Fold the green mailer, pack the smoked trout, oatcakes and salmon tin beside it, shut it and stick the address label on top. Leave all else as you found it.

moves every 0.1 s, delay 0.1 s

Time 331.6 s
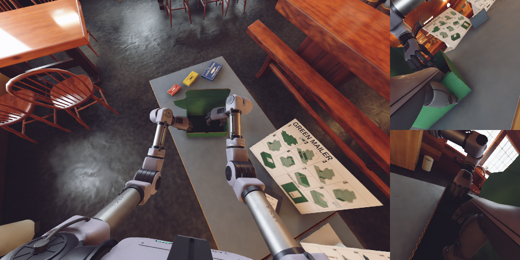C568 R535681332499600493402500519061t515510624i524584625m505586626r486585621l464585609e547629256 L488697327512599506401512505003t514447623i523429625m505429624r487430621l467429609e455644249 E508568

R531477490500505503500 Li499520494l499502500
R537488490501504504500 Li499520494l499502500
R540498491501503505500 Li499520494l499502500
R541504493502501506500 Lt506470482i499520494l499502500
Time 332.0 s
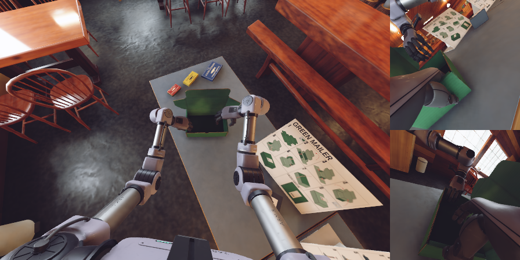C568 R549673328493600495403494525060t515510624i524584625m505585625r486585621l464585609e555634251 L488697327512599506401512505003t514447623i523429625m505429624r487430622l467430609e455644249 E508568

R537507497503500507500 Li499520494l498502500
R522510499502500505500 Li499520494l498502500
R508513500 Li499520494l498502500
R500514499 Li499520494l498501500
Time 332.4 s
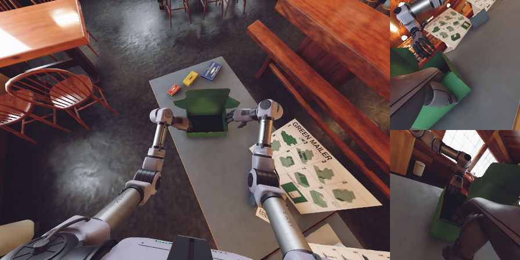C568 R561676327485599498404486525060t515510624i524584625m505585625r486585621l464585609e569635248 L488697327512599506401512505003t514447623i523429625m505429624r487430622l467430609e455644249 E508568

R499514499 Li499520494l498501500
R500515499m500500501 Li499520494l498502500
R500516499m500501501 Li499519494l498502500
R500515499m500502503 Li499519494l498502500
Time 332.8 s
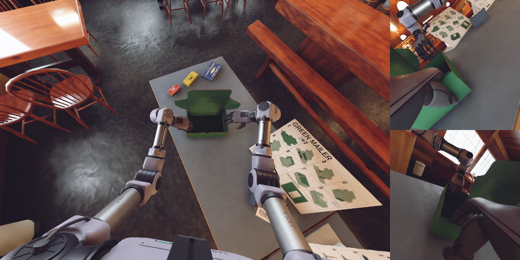C568 R561681327484599499404485525059t515510624i524584625m505583622r486585621l464585609e569635248 L488697327511599506401511505003t514448623i523429625m505429624r487430622l467430609e455644249 E508568

Lt507470482i499519494r500506498l497501500
Rm500501505 Li499519495l497501500
Rm500502505 Li499519495l497501500
Rm500502506r500500501 Li499519495r500505499l497502500
Li499519494l497502500
Rm500503507 Li499519494l497501500
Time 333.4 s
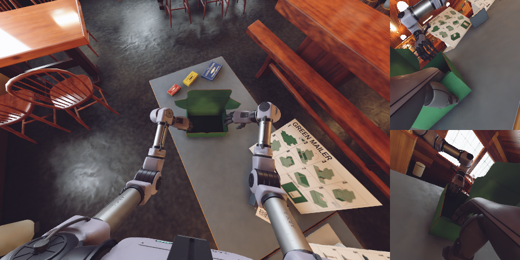C568 R560681327482598501404483523059t515510624i524584625m505582622r486585622l464585609e570635248 L488697327511599506401511505004t515448623i523429625m505429624r487431621l467430609e455644249 E508568

Rm500505507 Li499519494l497501500
R500512498m500506507 Li499518495l497501500
R500503498m500506507 L499500499i499518495l497501500
R500493498 L499499499t506470483i499518495l497501500
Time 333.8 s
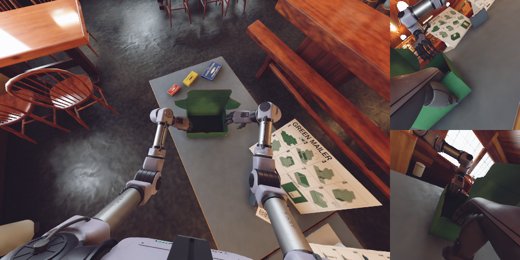C568 R561680327482598501404483524059t515510624i524584625m505583625r486584622l464585609e570635248 L488697327511599506401511505004t515448623i523429625m505429624r487431621l467429609e455644249 E508568

R503485494 L499499500i499518495r500506498l496501500
R506480491m500504500 L499499500i499519494l496501500
R507486494m500497496 Li499519494m500506498l496501500
Lt505471483i499519494l500502500
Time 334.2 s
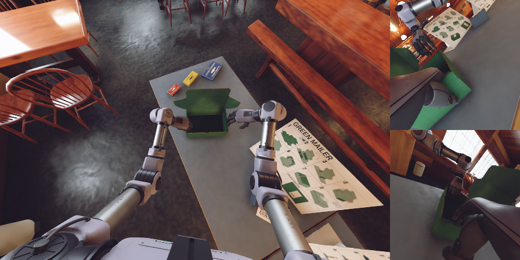C569 R563673325485599499404486525062t515510624i524584625m505589630r486584622l464585609e571636246 L488697327512599506401511505003t515448623i523429625m505429624r487431621l467429609e455644249 E508568

Rm500496496
hold
hold
hold
L500499501
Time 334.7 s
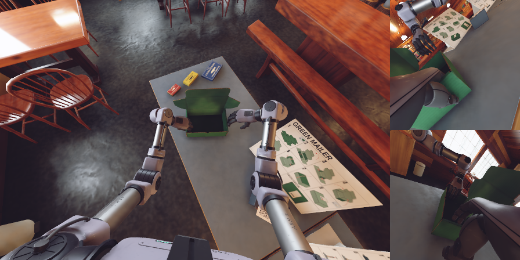C568 R563673324485599498404486525059t515510624i524584625m505584625r486584622l464585609e572636246 L488697327512599506401512505003t515448623i523429625m505429624r487431621l467430609e455644249 E508568

Li499519494l499501500
Li499519494l499501500
Li499519494l499501500
L500500501i500519494l499501500
Li500519494l499501500
Li500519494l499501500 B504503500
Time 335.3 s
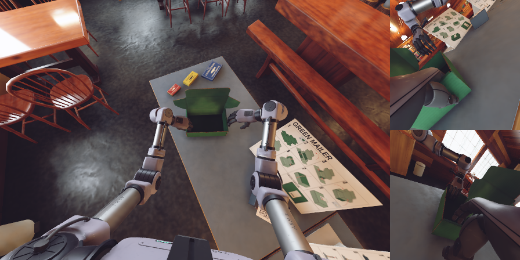C569 R563673324485599498404486525060t515510624i524584625m505584625r486584622l464585609e572636246 L488697327512599506401512505003t515448623i523429625m505429624r487431621l467430609e455644250 E508568

Li500519494l499501500 B512511500
Li500519494l499501500 B524521500
Li500519494l498501500 B534529500
Li500519494l498501500 B539534500
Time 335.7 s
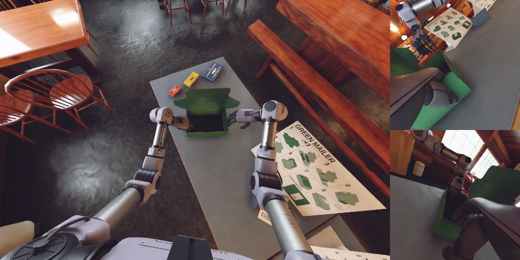C569 R563673324485599498404486525060t515510624i524584625m505584625r486584622l464585609e572636246 L488697327512599506401512505003t515448623i523429625m505429624r487431621l467430609e455644250 E508568

Li500519494l498501500 B539534500
Li500519494l498501500 B533529500
Li500519494l498501500 B523520500
Li500519494l498501500 B510509499
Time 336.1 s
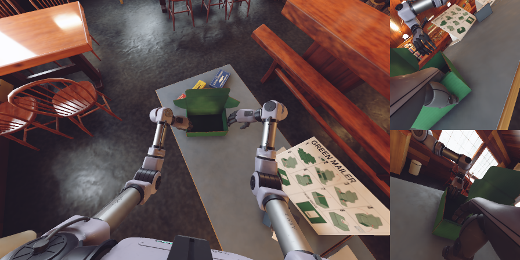C568 R563673325485599499404486525060t515510624i524584625m505584625r486584622l464585609e571636248 L488696328512599506401511505003t515448623i523429625m505429624r487431621l467430609e454644252 E508568

L503501496i500519494l498501500
Li500519494l498501500
Li500519494r500506498l498501500
Li500519494r500506498l498501500
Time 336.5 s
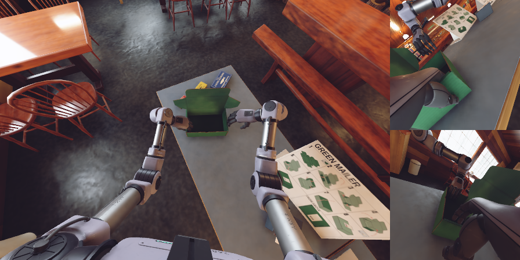C569 R563673324486599498404486525060t515510624i524584625m505584625r486584622l464585609e572636246 L488697327512599506401512505003t515448623i523429625m505429624r487431621l467430609e455644250 E508568

Li500519494r500506498l498501500
Li500519494r500505498l498501500
Li500519494l498501500
Li500519494l498501500
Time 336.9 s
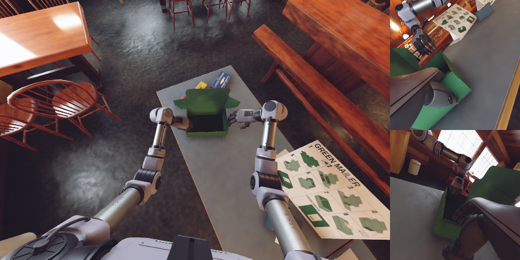C569 R563673324485599498404486525060t515510624i524584625m505584625r486584622l464585609e572636246 L488697327512599506401512505003t515448623i523429625m505429624r487431621l467430609e455644250 E508568

Li500519494r500505499l498501500
Rt500499500i500501500m500501500r500501500l500501500 L500500500500500500500i500519494r500505499l498501500
R496500498t500495500i500504500m500505500r500505500l499503500 L496500498i500519494r500505499l498501500
R491500495t500492500i501508500m500508500r499508499l499504500 L491500495i500519495l498501500
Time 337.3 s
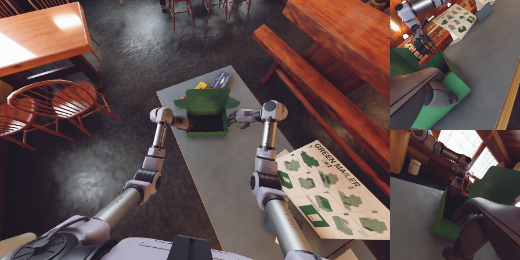C569 R563673324485599498404486525060t515510624i524585625m505584625r486584622l464585609e572636246 L488697327512599506401511505003t515448623i523429625m505429624r487430621l467430609e455644250 E508568

R487500493t500491500i501509500m500509500r499509499l499505499 L487500493i500519495r500506498l498501500
R487500493l499505499 L487500493i500519494r500506498l498501500
R488500494r500503500 L488500494i500519494m500507497r500506498l498501500
R489500495 L488500494i500519494r500505499l497501500
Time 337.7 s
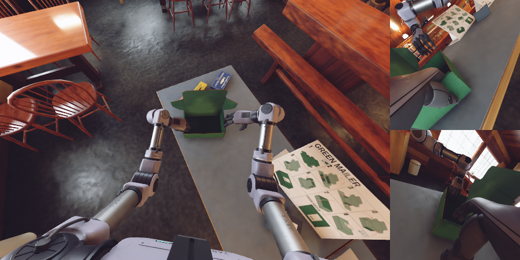C569 R558673322485599498404486525078t515501624i525594625m505594625r485594621l463591608e568638243 L483697325512599506401511505003t515448623i523429625m505429624r487430621l467430609e452645247 E508568

R503495500499504504500 L492500496i500519494r500505499l497501500
R521490506497509509500l500501500 Lt506471484i500519495r500505499l497502500
R532487512497512511500 Li500519495r500506498l497502500
R531489516497513511500 Li500519495r500506498l497502500
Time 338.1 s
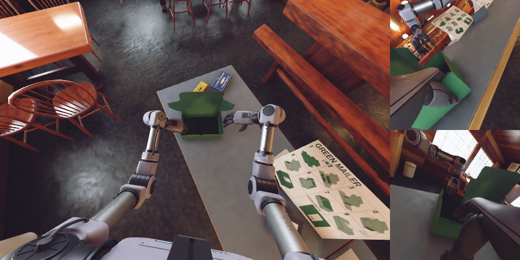C569 R560671322479598498407481532080t514500624i525594625m505594625r485595621l462593607e572638242 L480697323511599506401511505003t515448623i523429625m505429624r487430621l467430609e449646245 E508568

R523493518496512511500 Lt506471483i500519494r500506498l497501500
R520496520496512512500 Li500519494r500505499l497501500
R518497522497513511500 Li500519494r500505499l497501500
R515499523497512511500 Li500519494r500505498l497501500
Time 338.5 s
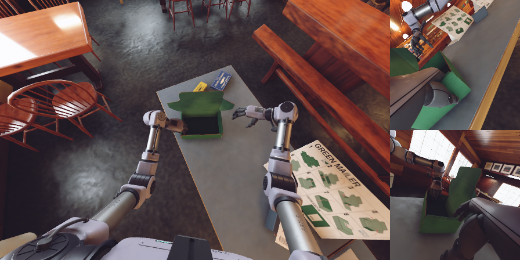C568 R570667330462592497419468550080t514500624i525594625m505594625r485595621l462594607e584632246 L480697323512599506401511505003t515448623i523429625m505429624r487431621l467430609e449646245 E508568

R511501524497512511500 Li500519495r500506498l497501500
R508502525497513511500 Li500519495r500506498l497501500
R505503524496513511500 Li500519495r500505499l497501500
R502503523496512511500 Li500519495r500505499l497501500
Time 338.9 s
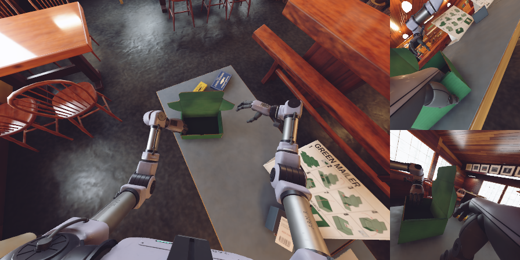C568 R575667340447585501436459565080t514500624i525594625m505594625r485595621l462594607e587625252 L480697323512599506401511505003t515448623i523429625m505429624r487431621l467430609e449646245 E508568

R498502520496512510500 Li500519495r500505499l497501500
R496501517496512510500 Li500519494r500506498l496501500
R497501510498508507500 Lt505472484i500519494r500506498l496501500
Li500519494r500506498l496501500
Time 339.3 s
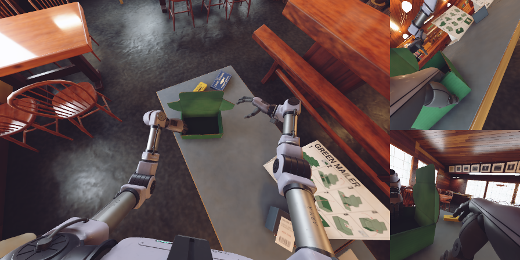C568 R574668349434575506456455578080t514500624i525594625m505594625r485595621l462594607e587618259 L480697323512599506401511505003t515447623i523429625m505429624r487430621l467430609e449646245 E508568

Li500519495r500505498l496502500
Li500519495r500505498l496502500
Li500519495r500505499l496502500
Li500519495r500505499l496501500
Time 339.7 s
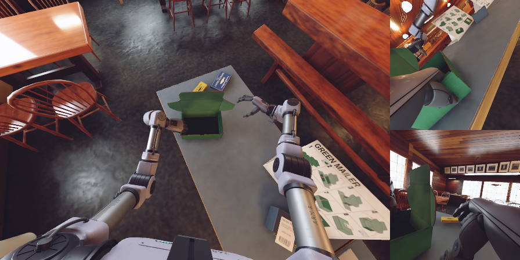C568 R574667350433573508460454579080t514500624i525594625m505594625r485595621l462594607e587617259 L480697323512599506401511505003t515447623i523429625m505429624r487430621l467430609e449646245 E508568

R496500500 L500500500i500519495r500505499l496501500
R486500500 L499504500i500519494r500506498l496501500
R478500499 L499507500i500519494r500506498l496502500
R478501494 L499509500i500519494r500505498l496502500
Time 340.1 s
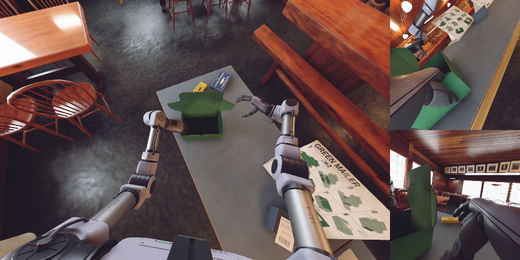C568 R572667350433574508460454579080t514500624i525594625m505594625r485595621l462594607e586620258 L480697323512599506401511505003t515447623i523429625m505429624r487430621l467430609e449646245 E508568

R483502488502501500500 L499510500i500519494r500505499l496502500
R491504482506503500500 L499510499t506466478i498520495m500505499r500503500
R496505478509505501500
R495507477510505501500
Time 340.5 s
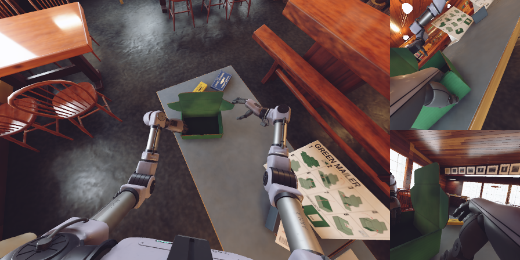C568 R564668345433573513461451578080t514500624i525594625m505594625r485595621l462594607e582632247 L480698323513599506401512506003t515447623i523428625m505429623r487430621l467430609e449646246 E508568

R492507478510505501500
R489507480511506501500
R486507482512506500500i500499500
R482506486514507500500
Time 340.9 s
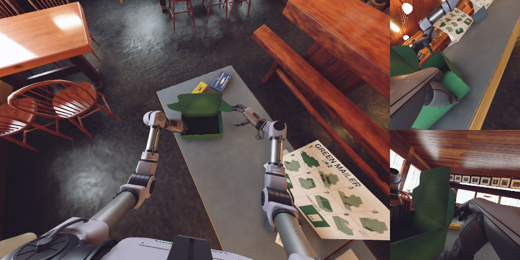C568 R560671337434570529468439572080t514500624i525595625m505594625r485595621l462594607e582642229 L480698323513599506401512506003t515446622i523428625m505428624r487429621l467430609e448646246 E508568

R479505489514508500500
R477505493514508499500
R480504497512506499500
R490502499506503500500
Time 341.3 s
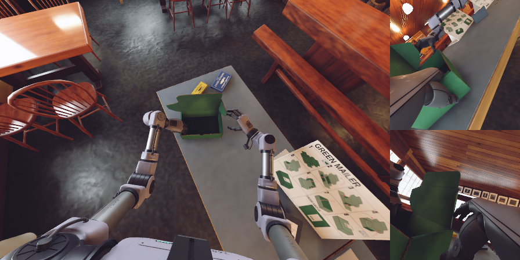C568 R552673333440562551475425562079t514500624i525594625m505594625r485595621l462594607e575648217 L480698323513599506401513506003t515446622i523428625m505428624r487429621l467430609e448646246 E508568

R502500501499499500500
R514498502492495500500
R522496504488493500500
R524496507486492500500
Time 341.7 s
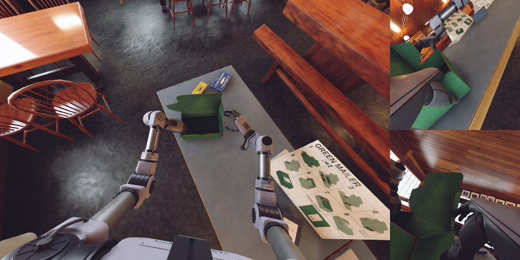C568 R550673333440560553476424560079t515500624i525594625m505594625r485595621l462594607e575648217 L480698323513599507401513506003t515446622i523427625m505428624r487429621l467430609e448646246 E508568

R522494512485492501500
R521492518485492500500
R516492518488493499500
R509495511493496500500
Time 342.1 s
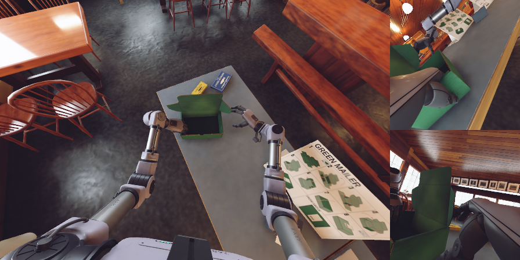C568 R560671337434569529468439573079t514500624i525594625m505594625r485595621l462594607e582642230 L480698323513599507401512506003t515446622i523427625m505428624r487429621l467430609e448646246 E508568

hold
R501500499
hold
hold
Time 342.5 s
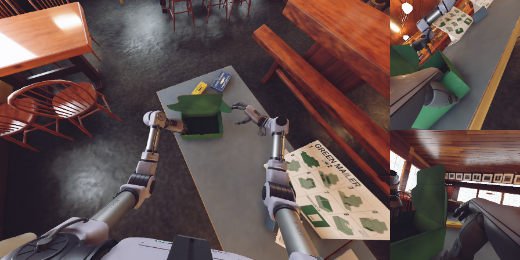C568 R562670340433571522465444575079t514500624i525594625m505594625r485595621l462594607e583638236 L480698323513599507401512506003t515446622i523427625m505428624r487429621l467430609e448646246 E508568

hold
R501500499
hold
R502500499
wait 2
R515491494504494496500t500501500i500499500m500499500r500498500l500499500 L501508499t506471483i499518495m500506499
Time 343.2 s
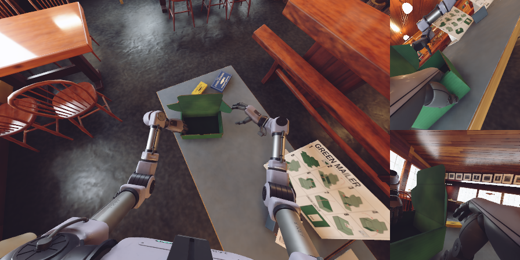C568 R563670340433571522465444575079t514500624i525594625m505594625r485595621l462594607e583639236 L480698324513599507401512506003t515446622i523427625m505428624r487429621l467430609e448646246 E508568

R528483487508488493500t500504500i500495500m500495500r500495500l501496501 L501506499t502487494i499508498m500503499r500502500l500501500
R525479482509486492500t500508500i499492500m500492500r501492500l501494502 L501505499t500501500i500501500m500501500r500500499l500499500
R512480477508485491500t500510500i499490500m500489500r501490500l502492502 L500502499i500499500m500499500r500499500
R500482475508485490500t500511500i499489500m500489500r501489500l502490501 L500496499t500500499i500499500
